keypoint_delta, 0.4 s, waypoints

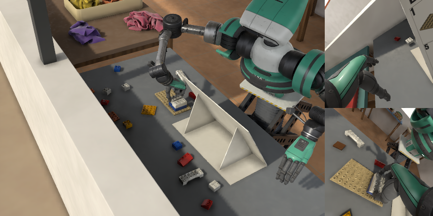R 67 1140 1490, -1 100 1, 87 0 50, 36, tips 11 15 124, 17 86 124, 6 45 63, -10 43 55, -22 42 51. L 454 1041 943, 0 100 -1, 72 0 70, 96, tips 15 12 123, 21 -106 124, 4 -106 125, -13 -107 122, -28 -104 102. Base. Camera 1189, 0 63 78, 100 0 0

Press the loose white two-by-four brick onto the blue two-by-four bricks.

R498518501515500506489500491t508544485i504449485m500500500r500500500l500500500 L499500500500500500500500500 B500500500
